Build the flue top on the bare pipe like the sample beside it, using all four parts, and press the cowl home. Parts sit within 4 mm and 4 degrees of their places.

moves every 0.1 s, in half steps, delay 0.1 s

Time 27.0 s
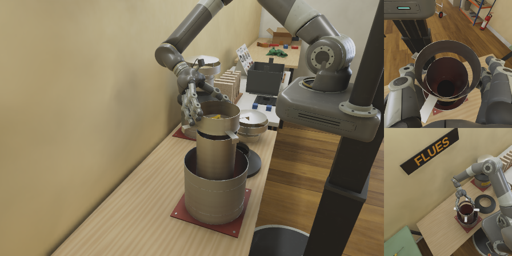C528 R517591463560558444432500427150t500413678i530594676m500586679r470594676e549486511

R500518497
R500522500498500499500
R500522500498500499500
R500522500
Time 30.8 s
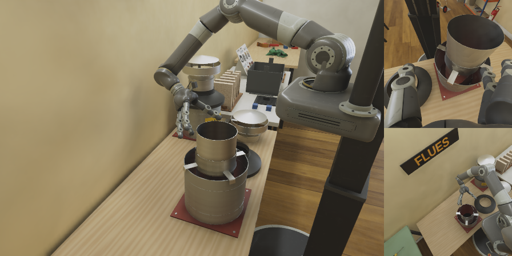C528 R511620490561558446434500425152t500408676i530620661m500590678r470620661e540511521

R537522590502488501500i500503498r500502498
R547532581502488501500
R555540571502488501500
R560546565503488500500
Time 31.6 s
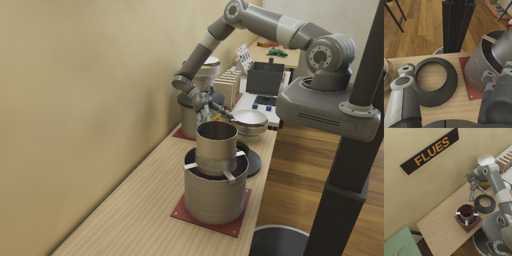C528 R535637525568560459449500414152t500407676i530625657m500590678r470625657e546519531

R533580545502490501500
R524586540502492501500
R516584531502492501500
R510574526
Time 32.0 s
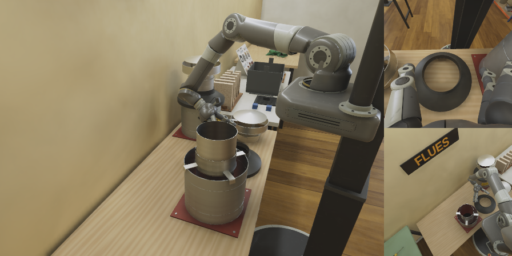C528 R541653534571561463454500411152t500407676i530625657m500590678r470625657e546532534

R506556518503496503500
R504536511
R502518504502498501500
hold
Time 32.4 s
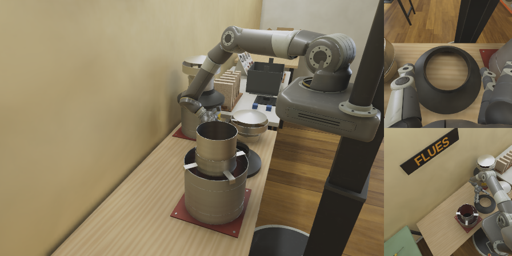C528 R543666538571561466457500410152t500407676i530625657m500590678r470625657e545544534

hold
hold
R498518499e507516504
R500538497e503536500
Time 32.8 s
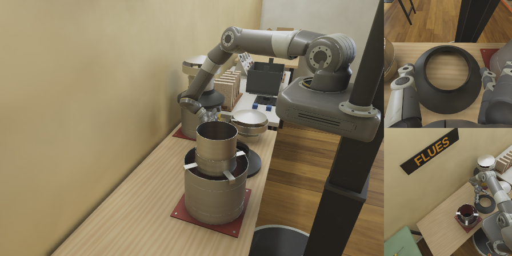C528 R543667538571562466457500410152t500407676i530625657m500590678r470625657e545544534

R503550497e499546494
R503550497
R509540495
R518526491
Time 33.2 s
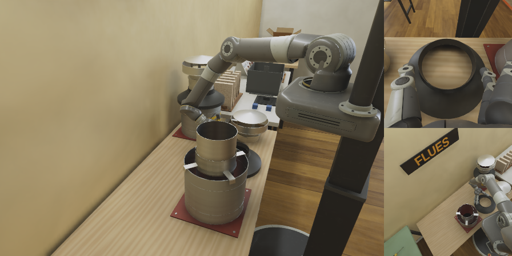C528 R543678537572561466457500410152t500407676i530625657m500590678r470625657e545554533

R520512491500500503500
R520504491
R512500495
hold
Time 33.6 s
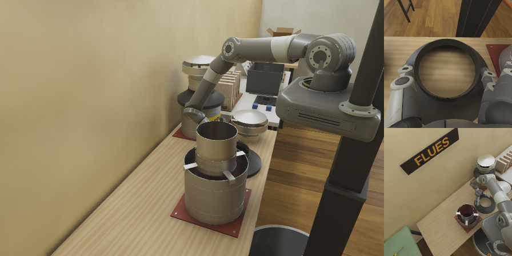C528 R548680536571562466457500410152t500407676i530625657m500590678r470625657e546555534

Rt500501500
hold
Rm500496500
Rm500495500
hold
Rt500507502i500499501m500491503r500499501
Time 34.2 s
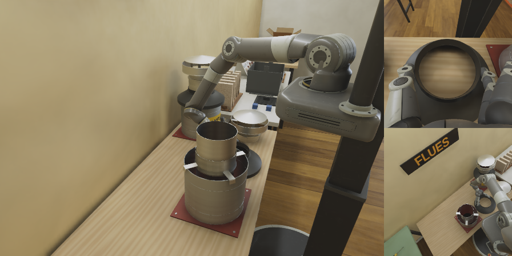C528 R548680535571562466457500410152t500408676i530625657m500587678r470625657e547554534

Rt500523507i500496503m500466507r500496504
Rt500539509i500493506m500440505r500493506
Rt500542508i500492507m500432502r500492506
Rt500543507i500492506m500431501r500492506
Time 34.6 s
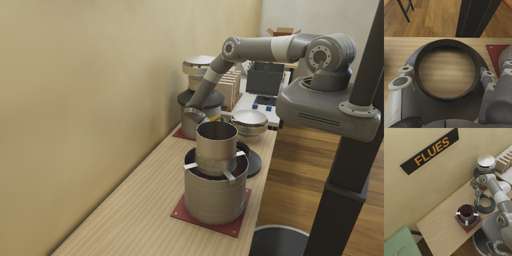C528 R548680535571562466457500410150t500412677i530620661m500585679r470620661e547554534

Ri500492506r500492506
Ri500492506r500492505
Ri500492505r500492505
R500498500i500492505r500492505
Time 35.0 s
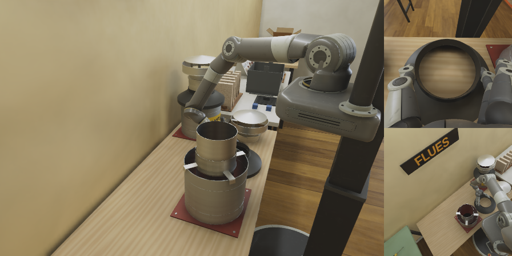C528 R548680535571562466457500410149t500413677i530611668m500585679r470610668e547554534

R500482500t500541507i500496502r500492505
R500462500i500495503r500492505
R499438502500502500500i500495503r500491504
R500418500500506500500i500495503r500492504
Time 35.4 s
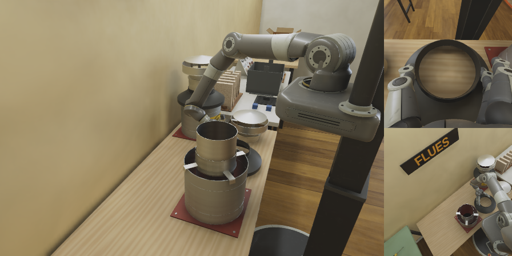C528 R548675535571562466457500410149t500413677i530604672m500585679r470602673e547550535

R500404500500512500500
R501394498498514499500
R503390497500514497500e531412510
R501390496500516497500e532416505
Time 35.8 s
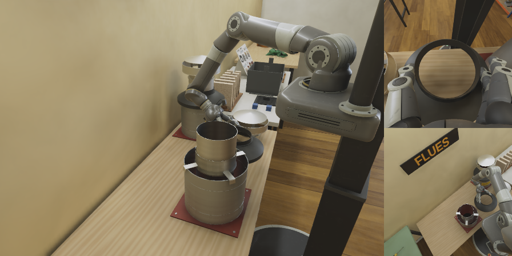C528 R548654535567563461450500414149t500412677i530600674m500585679r470600674e551531538

R500392497497516497500
R501392498497514497500
R499392494498514499500
R498392490500516497500
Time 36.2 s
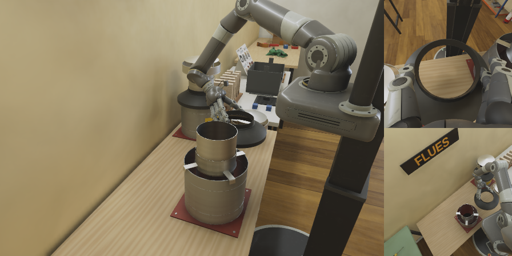C528 R548630534563563454441500420149t500412677i530600674m500585679r470600674e558512537

R497392485500516497500
R495394481498514499500
R490398474497514497500
R487400466497514497500
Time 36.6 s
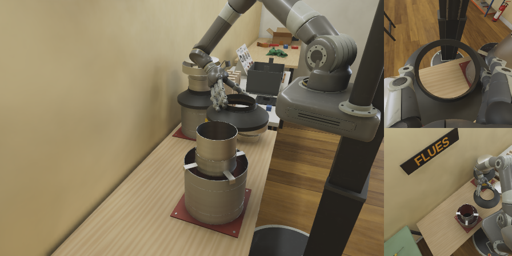C528 R547606530557563447432500427149t500412677i530600674m500585679r470600674e565494532

R480406455498512499500
R476414444498512499500
R474422434497512497500
R471430429497514497500
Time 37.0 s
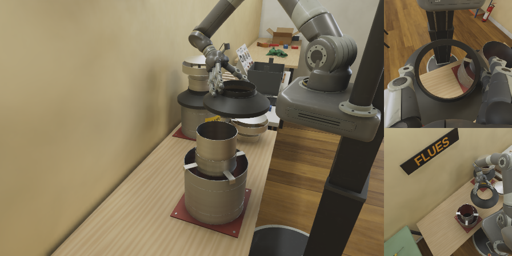C528 R542587519551563441425500434149t500412677i530600674m500585679r470600674e570480523

R467442421498518499500
R465454414498522499500
R464468408498526499500
R466484407498530499500
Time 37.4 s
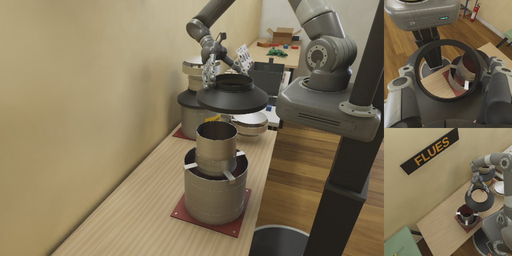C528 R535575501543562434416500445149t500412677i530600674m500585679r470600674e573470514

R465500404497532500500
R465514404497532500500
R466526407499530502500
R468534414499528502500
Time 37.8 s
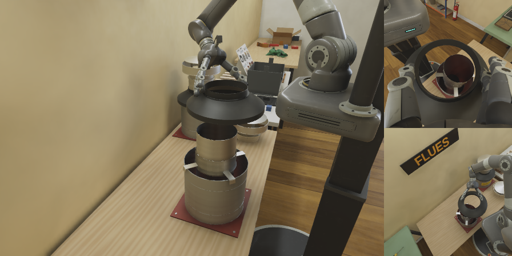C528 R527576479527561426406500466149t500412677i530600674m500585679r470600674e574465506

R473540429500524500500
R481546448500518500500
R489554473499510502500
R496562492
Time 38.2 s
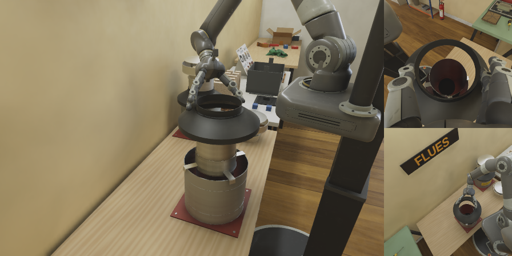C528 R521585464516561423402501481149t500412677i530600674m500585679r470600674e571465504

R499564502
R500556503
R502540501502502501500
R500524500
